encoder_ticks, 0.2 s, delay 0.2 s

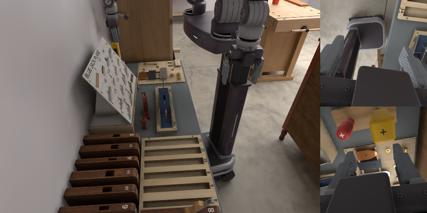R joints 18 44 20 72 0 44 -6, 518 -338 256, -1 0 -100, -21 -98 0, 62. L joints 75 6 23 127 1 25 -2, 132 443 323, 0 -1 -100, 96 -28 0, 94. Torso joints 932. Base. Camera 543 998 716, -16 -77 -62, -97 24 -5
2253,2548,2279,2865,2045,2552,1980,62,2899,2113,2315,3489,2056,2330,2031,94,932,0,0,2048

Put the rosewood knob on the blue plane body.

2142,2447,2322,2972,2049,2507,2089,62,2898,2113,2314,3489,2056,2330,2031,94,932,0,0,2048
